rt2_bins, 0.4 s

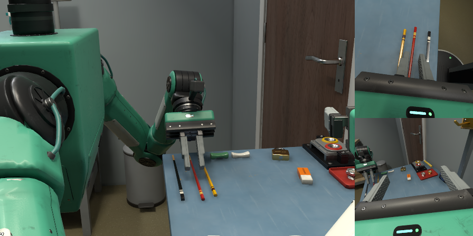R 541 -283 229, 30 95 -12, 95 -30 7, 110. L 343 41 36, 1 -73 -68, -100 -1 -1, 20. Camera 254 -718 369, 7 96 -29, 100 -8 -3

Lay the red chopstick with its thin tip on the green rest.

0 128 128 128 128 128 128 0 128 128 121 128 128 128 209
